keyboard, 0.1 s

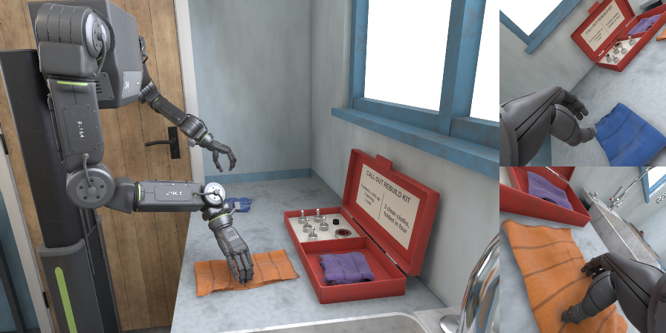R -52 500 748, 0 100 -1, 60 -1 -80, 71, tips 14 -3 105, 18 81 105, 3 82 106, -11 82 102, -23 81 89. L -110 362 1210, 14 99 -1, -99 14 8, 23, tips 13 -22 104, 17 -57 105, 3 -57 105, -11 -57 102, -23 -58 92. Base. Camera 514, -1 28 96, 100 5 0

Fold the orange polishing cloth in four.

R> r4 x1
